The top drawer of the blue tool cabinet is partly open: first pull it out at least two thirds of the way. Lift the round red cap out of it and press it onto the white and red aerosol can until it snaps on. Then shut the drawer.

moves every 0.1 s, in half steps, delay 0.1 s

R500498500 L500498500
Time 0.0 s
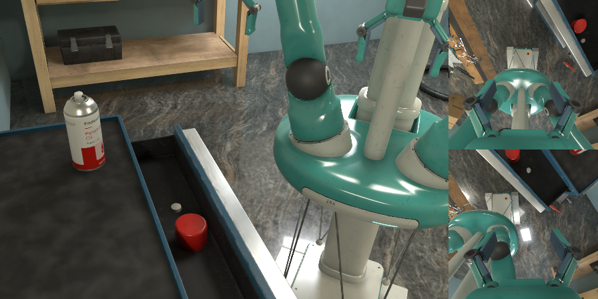C534 R502572466500600500408500540096e532537527 L570567415500600500408500539096e630536442

R499502496500502500500
R500510490500504500500
R499524478500508500500
R495540462500514500500
R492554447500520500500
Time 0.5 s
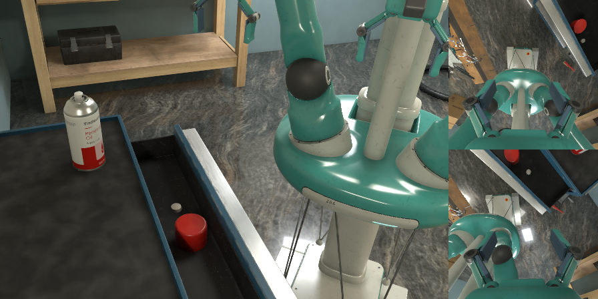C534 R502578461500600500411500545096e531537524 L570567415500600500408500539096e630536442

R491566436500522500500
R492572432500524500500
R492572432498526500500
R492572432498526500500
R490572432498526500500
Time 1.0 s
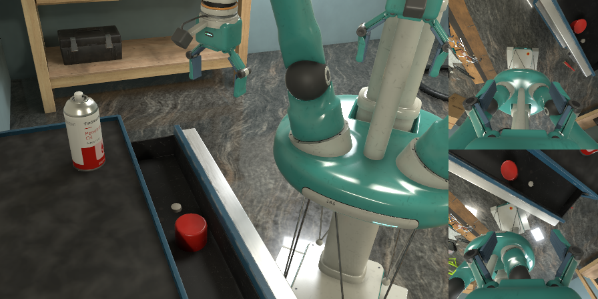C534 R500598442500600500424500565096e525536509 L570567415500600500408500539096e630536442

R490572430498524500500
R490572430498524500500
R492572432499526502500
R493572434499526502500
R492574440498524500500
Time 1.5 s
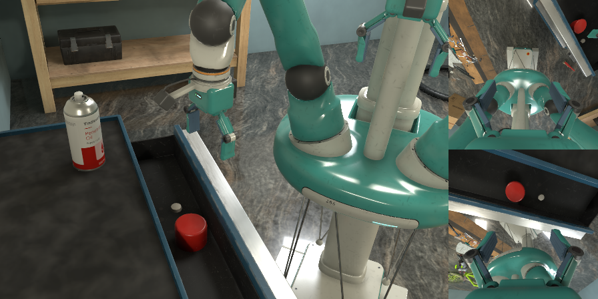C534 R498619423500600500441500581096e519541489 L570567415500600500408500539096e630536442

R492580450498524500500
R494582465498524500500
R496584476498522500500
R499578486498518500500
R501568496500514500500
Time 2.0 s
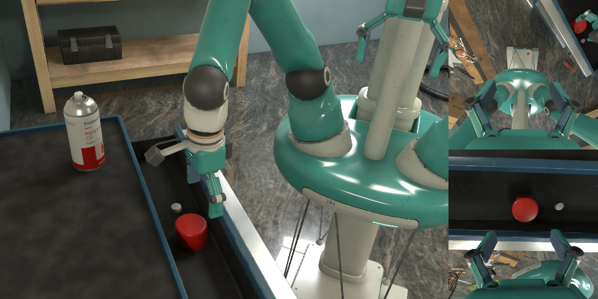C534 R497642414500600500459500591096e513549475 L570567415500600500408500539096e630536442

R500552500
R500534500
R500516502
hold
hold
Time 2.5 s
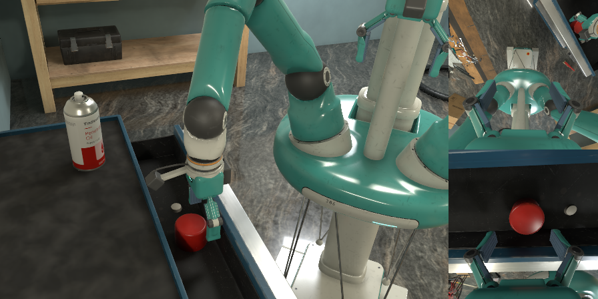C534 R497651414500600500462500593096e511552472 L570567415500600500408500539096e630536442

hold
R500498500500502500500
R502498501
R507496504
R516496507
R525496511
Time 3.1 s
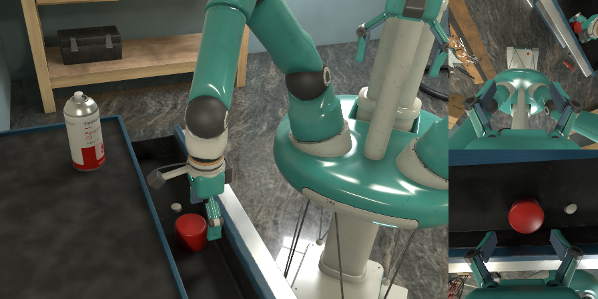C534 R498651415500600500463500593096e512551472 L570567415500600500408500539096e630536442

R534494513
R550496519500500500500
R565496524
R577496529
R579496531
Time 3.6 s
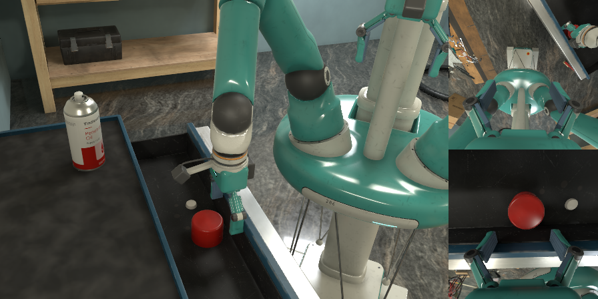C534 R511650420499600500463500593096e516547476 L570567415500600500408500539096e630536442

R581496530
R577496529
R566496526
R552496521
R534498515
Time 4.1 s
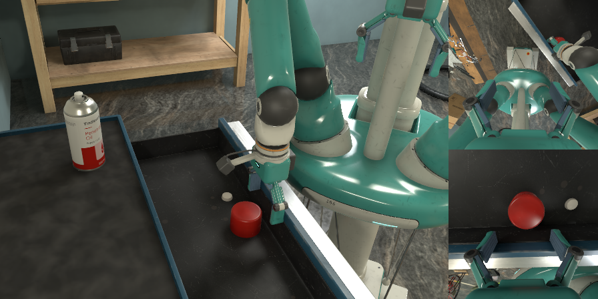C534 R530650427500600500463500593096e523542479 L570567415500600500408500539096e630536442

R521498510
R509498504
R505498503
hold
hold
R500492500501504496497
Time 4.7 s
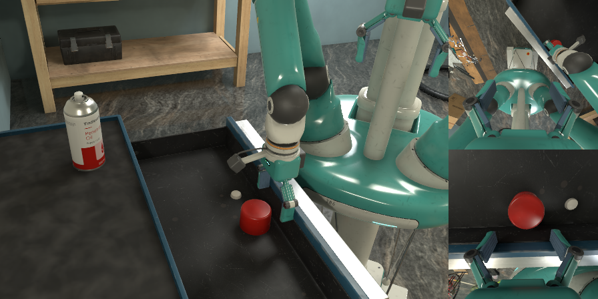C534 R532650428500600500463500593096e524542479 L570567415500600500408500539096e630536442

R496488499501508487494
R493480497501512479500
R489474496504516472497
R488476495504516472500
R488482495502514475500
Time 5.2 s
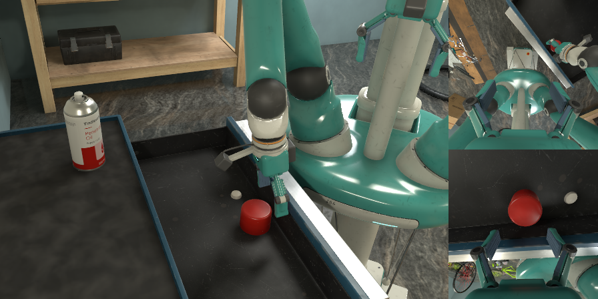C534 R530646427519598502474504597087e520543482 L570567415500600500408500539096e630536442

R491488496502516473500
R493492496503518470497
R493496496505518468500
R493496497505518468500
R493496497503520469500
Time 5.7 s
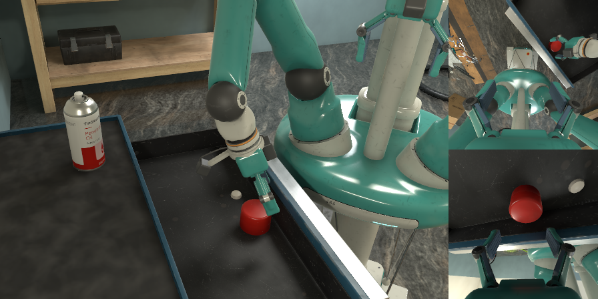C534 R528644426546589500492504600084e513547481 L570567415500600500408500539096e630536442

R493498497503520469497
R493498497503518469500
R495498495503516470500
R495498497503512477500
R498498499503508485500
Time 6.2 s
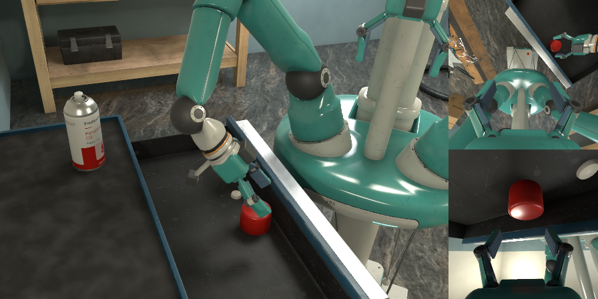C534 R526644425568573493509501600081e505553479 L570567415500600500408500539096e630536442

R500496500500504492500
R500498502500502498500
hold
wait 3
R500496502
R502494501
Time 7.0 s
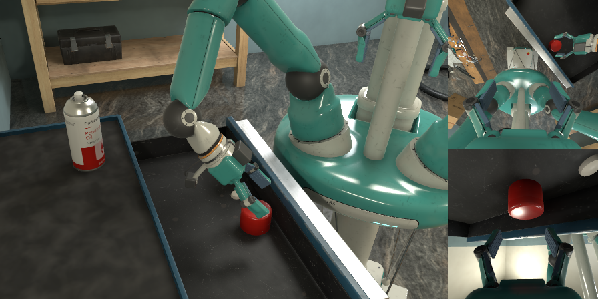C534 R526644425570571492511500599081e504554479 L570567415500600500408500539096e630536442

R502496501
hold
hold
R499506502
R497516505
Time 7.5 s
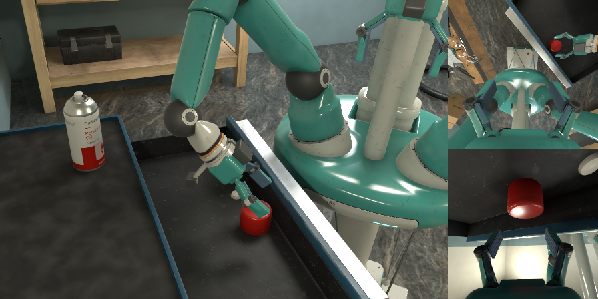C534 R526644425570571492511500599081e504554479 L570567415500600500408500539096e630536442

R496530507
R496542507
R497546505
R499544502
R500534502
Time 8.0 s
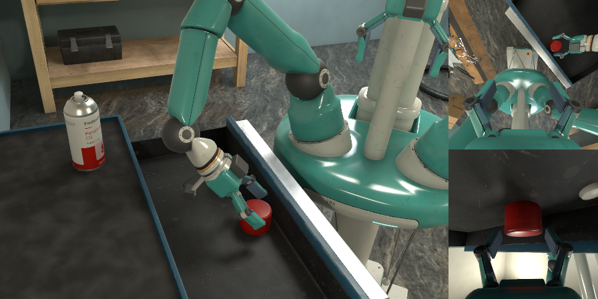C534 R525656426570571492511500599081e500560475 L570567415500600500408500539096e630536442

R500522500
hold
R500500500
R500498502500500500481
hold
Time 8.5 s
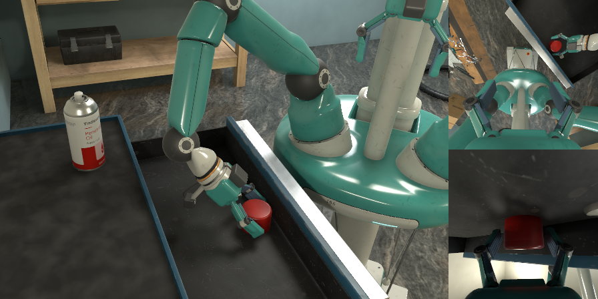C534 R525659426570571492511500599081e499562474 L570567415500600500408500539096e630536442

hold
hold
hold
hold
hold
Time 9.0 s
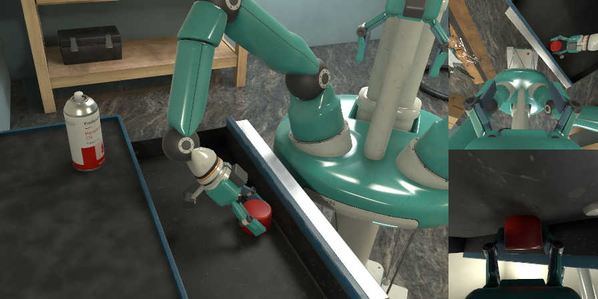C534 R525659426570571492511500599063e499562474 L570567415500600500408500539096e630536442

R500498500
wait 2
R500488500
R500474500
R500456500500506500500
R500440502500512500500
R495424503500522500500
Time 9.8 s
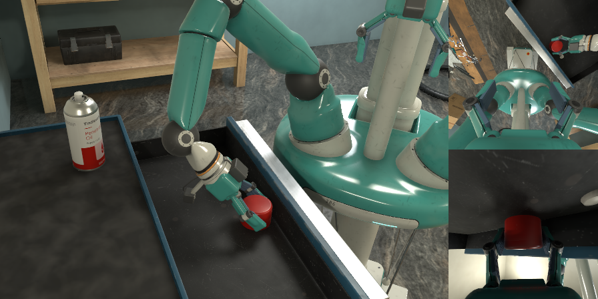C534 R525652426570571490514500599063e502556478 L570567415500600500408500539096e630536442

R487416505500530500500
R478416509500534500500
R468420514500536500500
R459424516500536498500
R451430520500536498500
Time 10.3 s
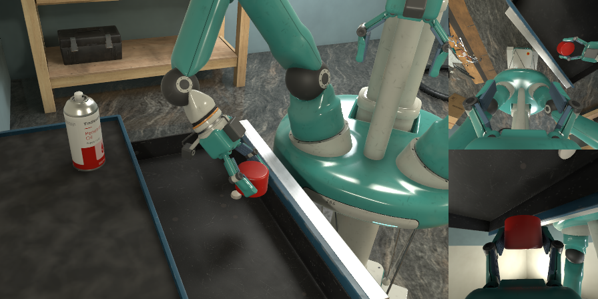C534 R519631428563571470543501590063e511544497 L570567415500600500408500539096e630536442

R444436523500534500500
R440440524500534500500
R439442527500536500500
R439444527500536500500
R439444527500534500500
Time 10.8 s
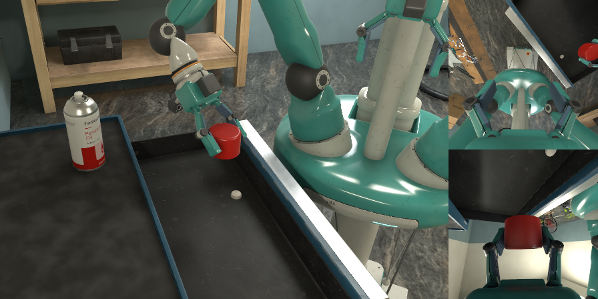C534 R503614435550571450571500571063e520539510 L570567415500600500408500539096e630536442

R438444525500534500500
R438442525502536500500
R439442527502536500500
R437444527500536500500
R438444525500534500500
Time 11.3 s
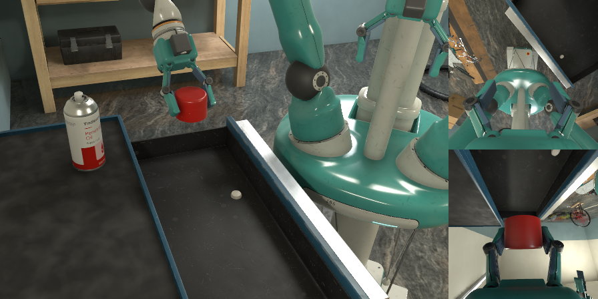C534 R485599442531571436590500543063e526537516 L570567415500600500408500539096e630536442

R442446524500532500500
R450454522500530500500
R463466517500522502500
R478478509500512502500
R491490504
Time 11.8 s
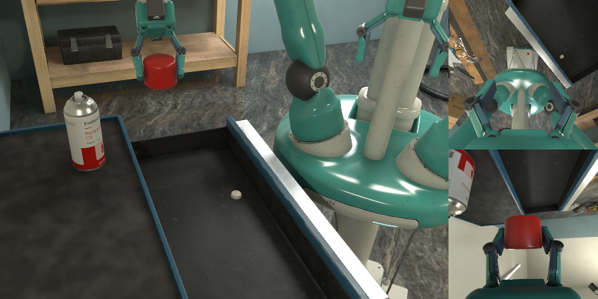C534 R472587447513571431598500519063e529536517 L570567415500600500408500539096e630536442

R498496500500502500500
R500498500
hold
R498498500
R491498498
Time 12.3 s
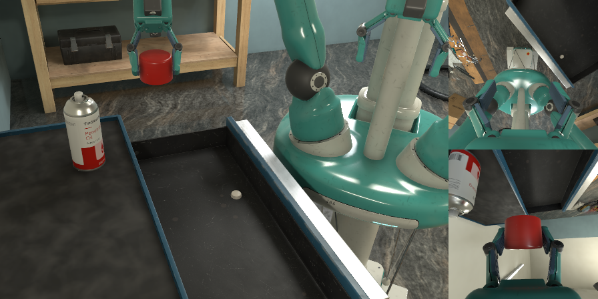C534 R471586447512571431599500517063e529536517 L570567415500600500408500539096e630536442

R481498496
R461500493
R443500487
R426500481
R413500479
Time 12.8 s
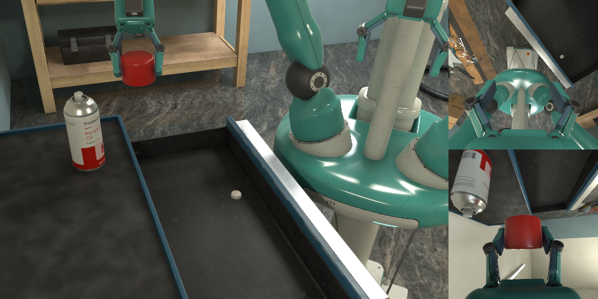C534 R459586444512571431598500517063e518540512 L570567415500600500408500539096e630536442

R409500478
R413502479
R426510482
R443522487
R468532493
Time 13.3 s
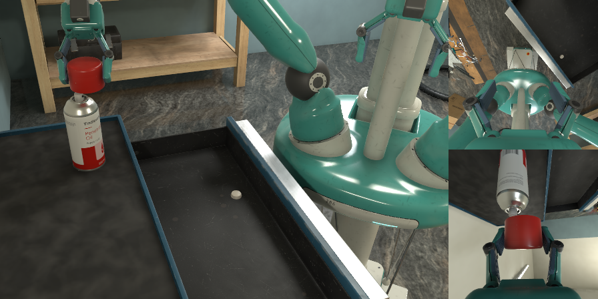C534 R437590438513571431598499518063e498554502 L570567415500600500408500539096e630536442

R487536497
R496530501
R499522502
R500516502 L500498502
R500512500
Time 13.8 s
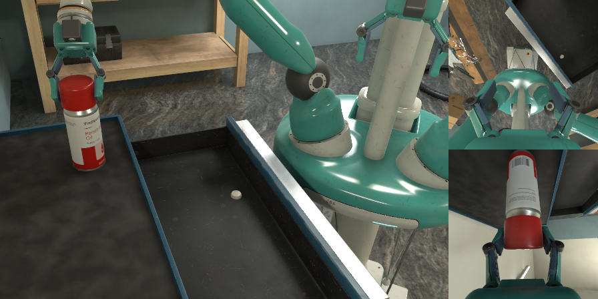C534 R435598438512571431598500517064e496555502 L570567415500600500408500539096e630536442

R502506500
hold
hold
hold
R500500500500500500511
hold
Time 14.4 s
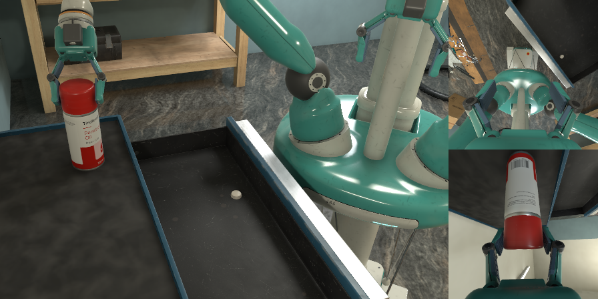C534 R435599438512571431598500517065e497555502 L570567415500600500408500539096e630536442

hold
hold
R500490502
R501480504
R500464508
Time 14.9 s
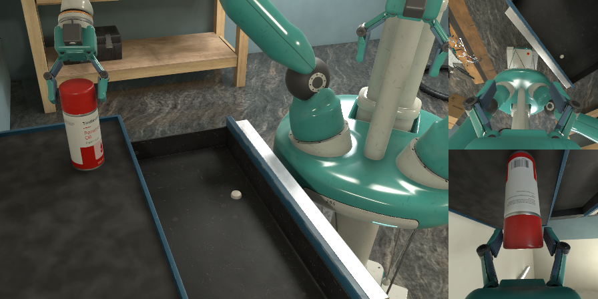C534 R435598438512571431599500517076e497555502 L570567415500600500408500539096e630536442

R500446510
R500444510500500500484
R500458508
R499476506
R500488502
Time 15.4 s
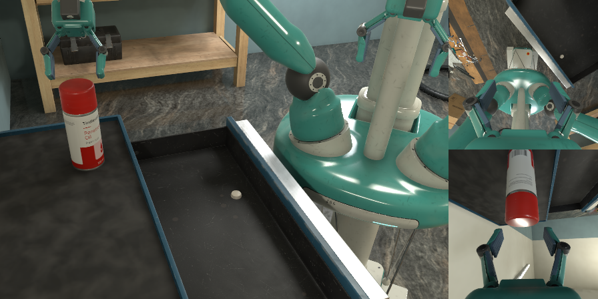C534 R435587440512571431599500517076e496555501 L570567415500600500408500539096e630536442

hold
hold
hold
R500498500500500500460
R500498502500500500460
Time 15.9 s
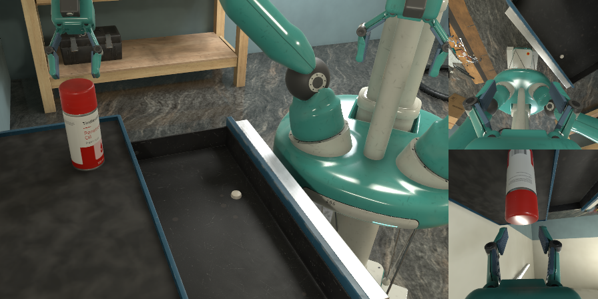C534 R435586440512571431599500517054e496555501 L570567415500600500408500539096e630536442

R500498502500500500460
R500498502498500500460
R500498500500500500471
hold
hold
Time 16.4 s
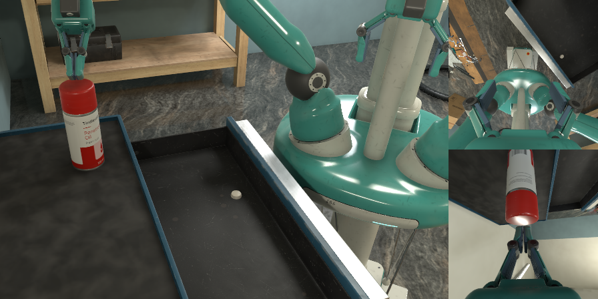C534 R435586440512571431599500517000e496555501 L570567415500600500408500539096e630536442

R500502500
R500508502
R500514502
R500516500
R500516500
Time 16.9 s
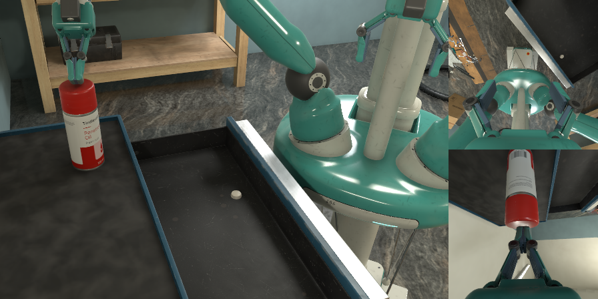C534 R435589440512571430599500517000e497555502 L570567415500600500408500539096e630536442

R500524498
R500530498
R498536499
R500538498
hold
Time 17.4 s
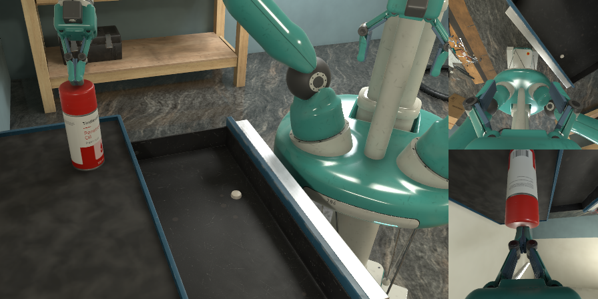C534 R435589440510569428599503517000e497554503 L570567415500600500408500539096e630536442

R499538496
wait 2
R499528496
R499514496
R501490496
R505464497
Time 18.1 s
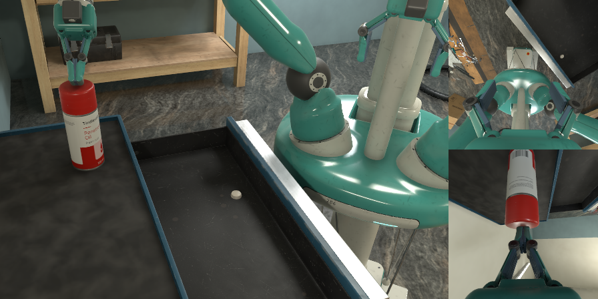C534 R435589440511571430599501517000e497555502 L570567415500600500408500539096e630537442

R522456497500494502500
R541472501501488506500
R560500500504480509500
R574520499507474513500
R582528497510470514500
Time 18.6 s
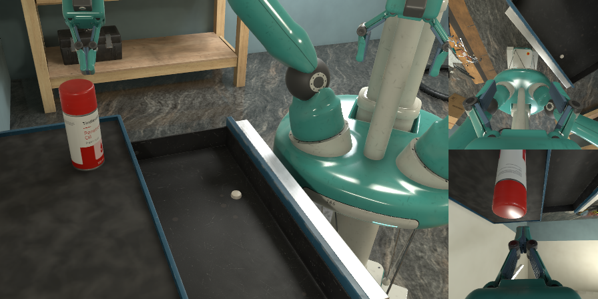C534 R446585440516573434596505528000e505548504 L570567415500600500408500539096e630536442

R586530498510468514500
R586532500510466514500
R586532500510466514500
R588530498510468514500
R588530498510468514500
